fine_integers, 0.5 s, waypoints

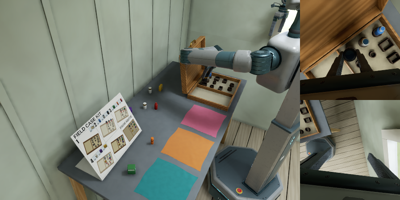R 404 -565 401, 0 0 -100, 0 -100 0, 128. L 576 8 103, 26 -2 -97, -8 -100 0, 41. Base. Camera -423 1299 1045, 64 -47 -61, -59 -81 0
40389,-56522,40118,-31396,0,36,12800,57579,812,10329,31013,-1212,4105,4103,0,0,0

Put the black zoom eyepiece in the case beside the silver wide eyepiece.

40389,-56539,40107,-31408,7,15,12800,57608,848,8002,31142,-1243,4075,3614,-7,2,-2
